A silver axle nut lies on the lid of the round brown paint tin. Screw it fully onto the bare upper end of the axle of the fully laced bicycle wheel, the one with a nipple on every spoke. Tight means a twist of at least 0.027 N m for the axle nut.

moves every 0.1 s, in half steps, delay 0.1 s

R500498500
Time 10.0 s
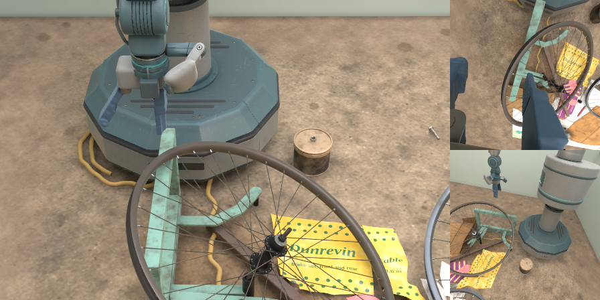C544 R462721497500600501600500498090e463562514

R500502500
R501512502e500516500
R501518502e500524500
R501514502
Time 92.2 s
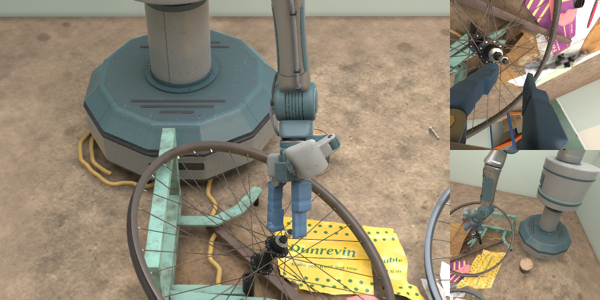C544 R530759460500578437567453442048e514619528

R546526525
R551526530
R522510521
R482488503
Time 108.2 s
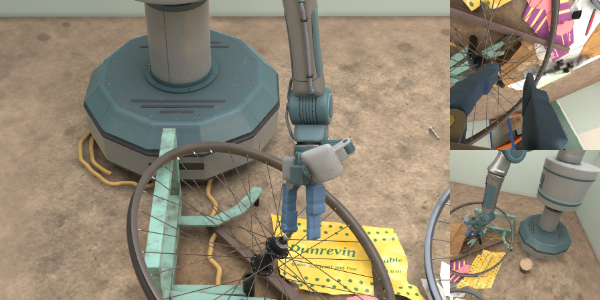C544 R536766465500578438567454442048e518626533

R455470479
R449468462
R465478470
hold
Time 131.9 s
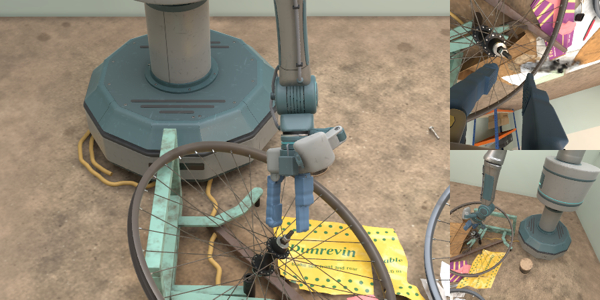C544 R529756461503577436583463459045e514615526

R494500500492468519500
R494502502492468519500
R494502502494468518497
R497502503494468518500
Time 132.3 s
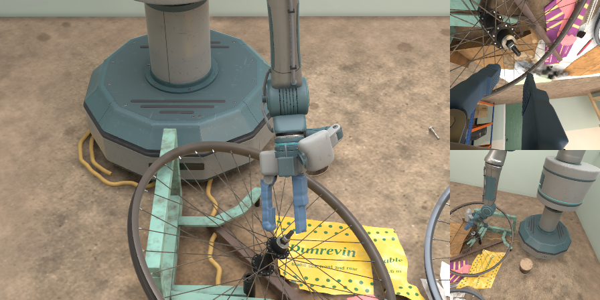C544 R528756461508575434595475483042e512616525

R497502503492468519500
R497502503492468519500
R499502502492470519497
R502502506492468519500
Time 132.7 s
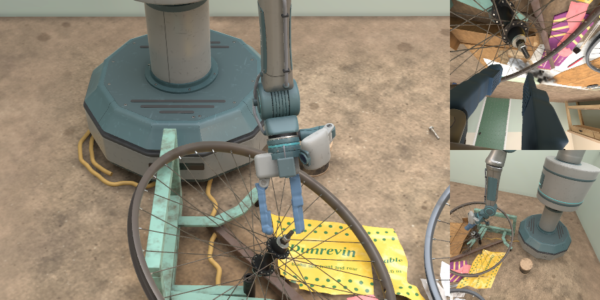C544 R528758462513573433599489507039e510618525

R502502508490468517500
R500502508490468517500
R501504510492468517497
R503502512492468517500
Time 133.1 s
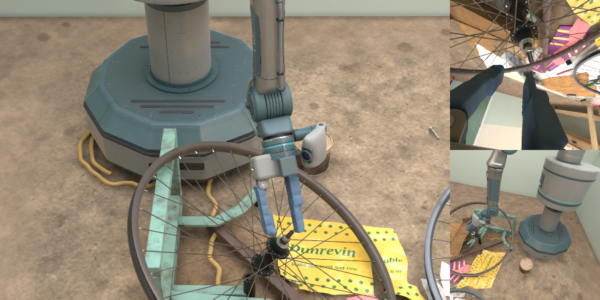C544 R528759463520571432595503531036e507620524

R504502514491468515500
R505502513489468515500
R506504515489466515497
R506504517489466515500
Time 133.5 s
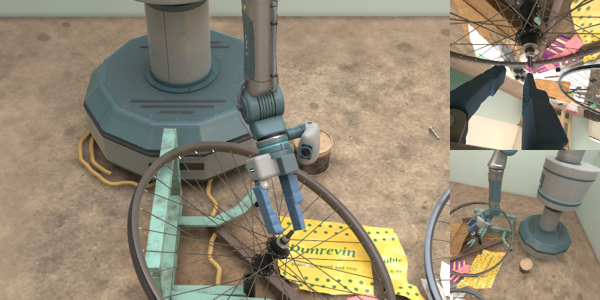C544 R530760466529569433583517553033e505622524

R505504517489468515500
R507502519489468513500
R507502519490470511497
R506500515492476508500
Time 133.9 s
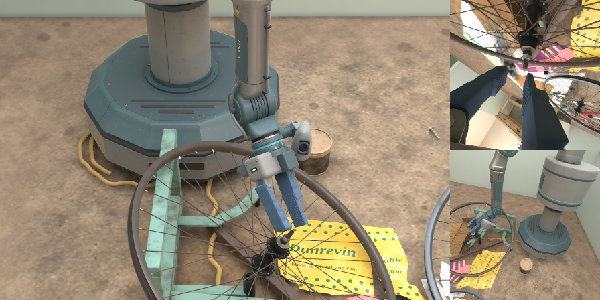C544 R531761470537567436566530569030e502624523

R505500511495484505500
R502498506497492503500
hold
hold
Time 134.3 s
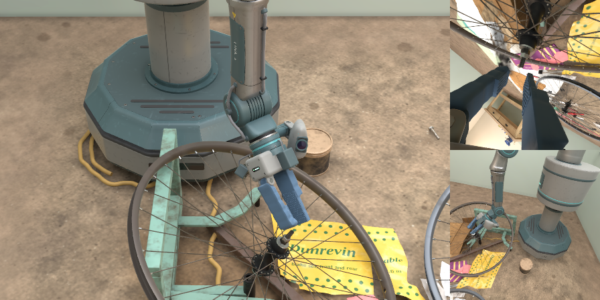C544 R532762471540566437560534573030e501625523

hold
R497514495
R493530489
R491536488
R491530488
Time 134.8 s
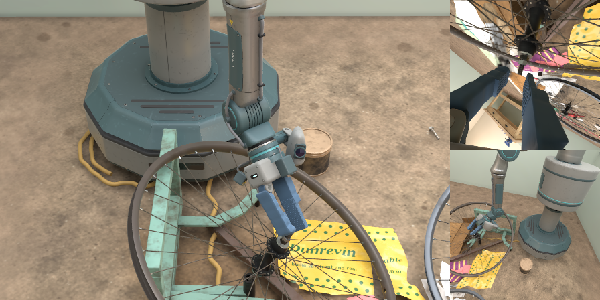C544 R530767469540566437560533573030e499631525

R494518493
hold
hold
hold
R498496499502498499493
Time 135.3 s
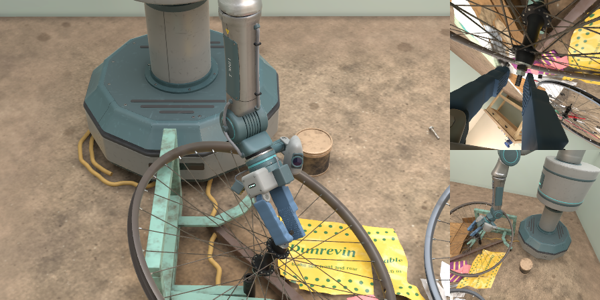C544 R530770468540566437560533573030e498634526

R495496497502496499491
R495494497502496499500
R498496499
R499496498
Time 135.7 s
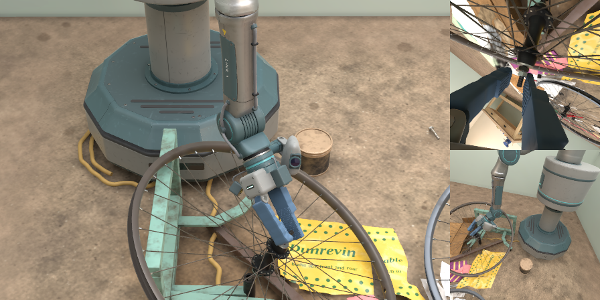C544 R529770468542567439558532575021e496633525

hold
hold
R500496500500500500487
hold
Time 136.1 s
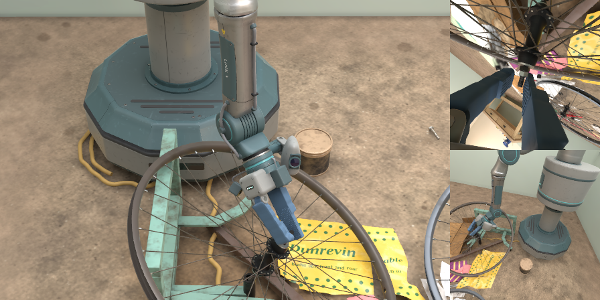C544 R529770468542567439558532575014e496633525

hold
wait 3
R498498501
R498500501498500501500
R498500499496504501500
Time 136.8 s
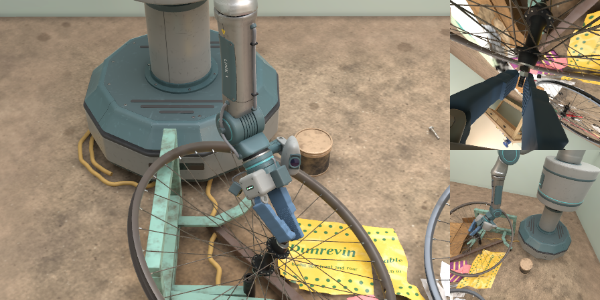C544 R529770468542567439558532575014e496633525

R496502499496508501500
R496502499494514500500
R496502499489518499500
R496502499489520499500
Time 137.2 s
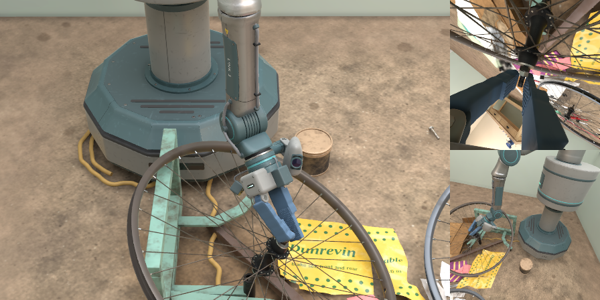C544 R529770467537565433564535569013e500635527

R496502499490520501500
R496502499492518500500
R496502499491518498500
R496502499491518498500
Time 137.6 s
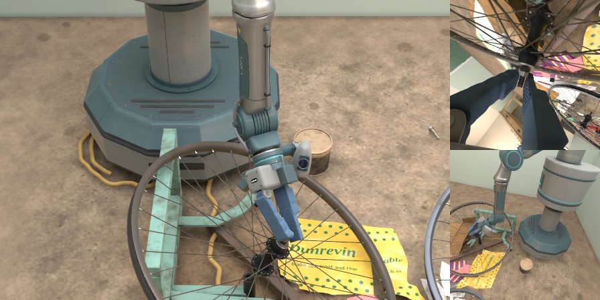C544 R528770466527559424572540556013e505639531

R496502499492516500500
hold
hold
hold
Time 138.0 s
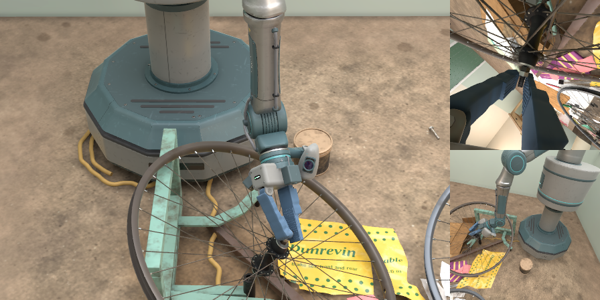C544 R528770466520555419577543548013e507641534

R496502501
hold
R498498501
R498498501500502500510
R501498502
hold
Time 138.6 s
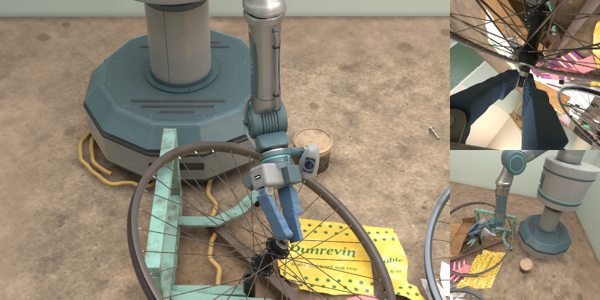C544 R528770466519555419577543547014e508641534

hold
hold
hold
R500496500499500498506
R505496503
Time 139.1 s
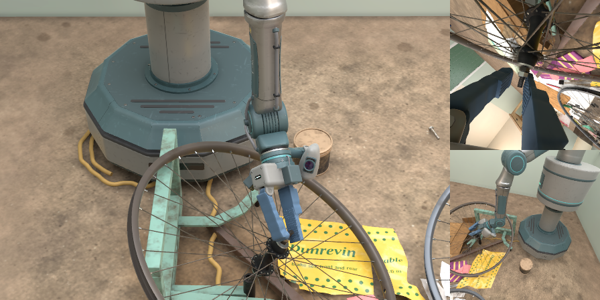C544 R528770466519555419577543547028e508641534

R505496503
hold
hold
R506482509
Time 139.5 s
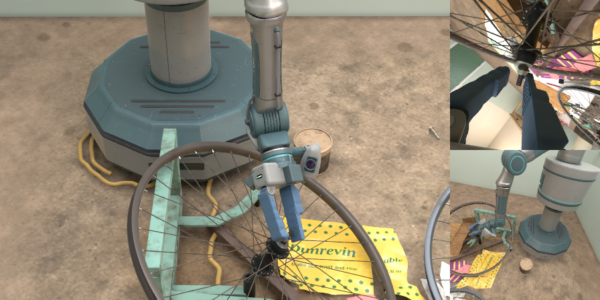C544 R529770466519555419577542547030e508641534

R510468514502500499503
R507464511504508493500
R503468503508518483505
R499476496511524480500
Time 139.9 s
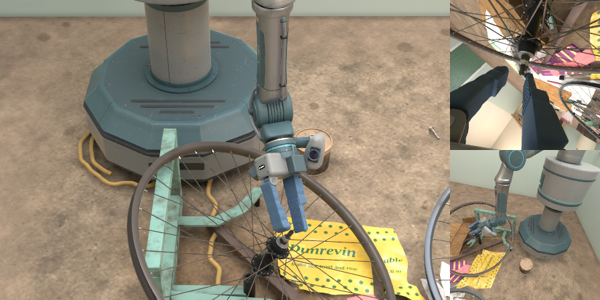C544 R531763468518557419583536543035e513633532

R496484493511524479500
R494488491511524479500
R494490491511526479504
R496490491511526479500
